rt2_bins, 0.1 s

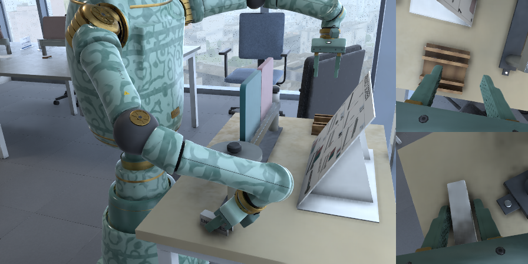R 388 -306 18, -66 19 -73, 27 96 0, 34. L 571 361 222, 0 -24 -97, -100 1 0, 56. Base. Camera 644 -1009 559, -35 85 -38, 93 37 -4

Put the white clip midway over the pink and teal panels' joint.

0 128 128 129 128 128 128 255 128 128 128 128 128 128 126 128 128 128
